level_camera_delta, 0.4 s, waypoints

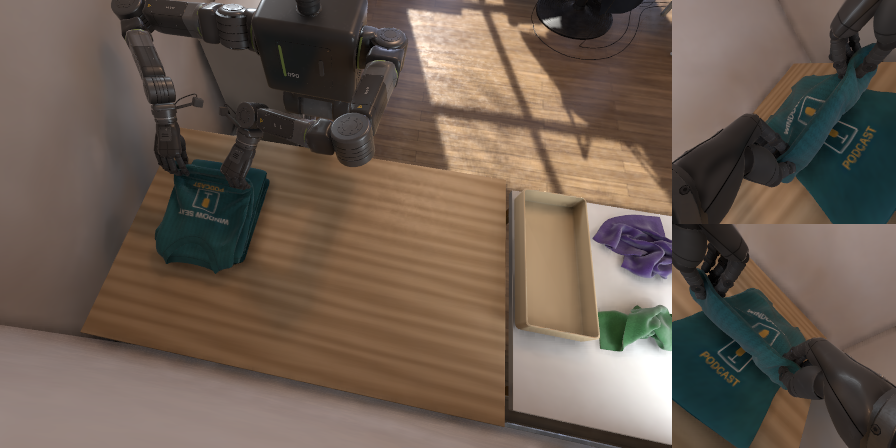R -484 911 613, -1 100 -4, 0 -4 -100, 2, tips 21 62 116, 23 81 129, 4 77 126, -12 76 122, -27 78 109. L -310 912 546, -5 100 -8, 56 9 82, 3, tips 15 -31 125, 21 -51 126, 3 -49 126, -13 -48 122, -28 -48 109. Base. Camera 1070, -1 92 40, 100 1 0

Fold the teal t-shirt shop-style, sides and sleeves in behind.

R504511512500500500498t499513490i499485499m500496499r499500500l500500500 L505511511500500500497t505460481i497522489m503512493r500500499l500500500 B499500500
